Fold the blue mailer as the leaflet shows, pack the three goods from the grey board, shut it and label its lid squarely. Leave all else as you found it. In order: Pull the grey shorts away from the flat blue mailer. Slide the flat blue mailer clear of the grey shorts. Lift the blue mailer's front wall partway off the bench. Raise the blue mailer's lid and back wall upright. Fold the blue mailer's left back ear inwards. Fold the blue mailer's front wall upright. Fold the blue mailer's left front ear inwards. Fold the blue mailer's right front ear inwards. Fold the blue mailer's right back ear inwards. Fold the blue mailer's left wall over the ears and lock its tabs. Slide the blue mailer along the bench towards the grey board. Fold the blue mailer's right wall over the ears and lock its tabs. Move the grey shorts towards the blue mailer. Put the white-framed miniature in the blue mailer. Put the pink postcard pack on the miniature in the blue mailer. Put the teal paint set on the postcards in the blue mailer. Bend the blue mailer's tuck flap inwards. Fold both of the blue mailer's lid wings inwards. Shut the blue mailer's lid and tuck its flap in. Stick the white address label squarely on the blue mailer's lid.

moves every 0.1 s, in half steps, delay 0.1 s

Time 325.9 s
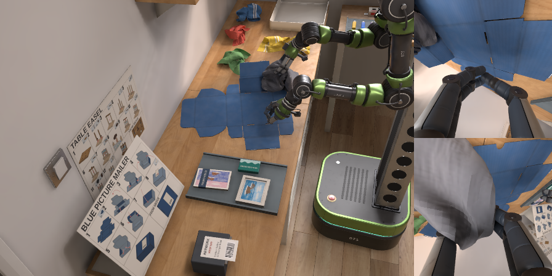C543 R560759630444579475508475404000t500489645i512500645m488502647e676728642 L541769568458570558465547419000t500505643i512496646m488497647e656726536

hold
Lm500502499
hold
R504498499
R507496498500502500500 L501498502
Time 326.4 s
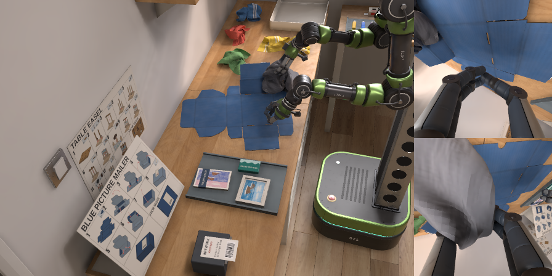C543 R560759630444579475508475404000t500489645i512500645m488502647e676728642 L541769568458570558465547419000t500505643i512496646m488497647e656726536

R507494498
hold
hold
Lt500499500
hold
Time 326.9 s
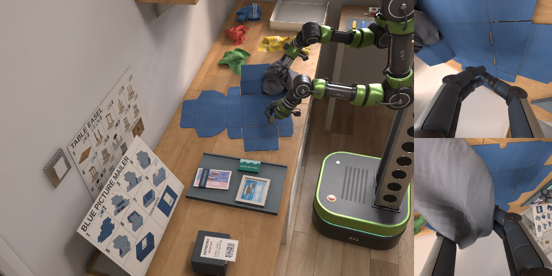C543 R561759630444579475507474404000t500489645i512500645m488502647e676728642 L541769568458570558465547419000t500505643i512496646m488497646e656726536

hold
hold
R501498502 L502502507500500498500
R497494514498502501500 L503512540505502489500
R489490528 L503526581510504478500
R484486539498504501500 L501534612512506468500
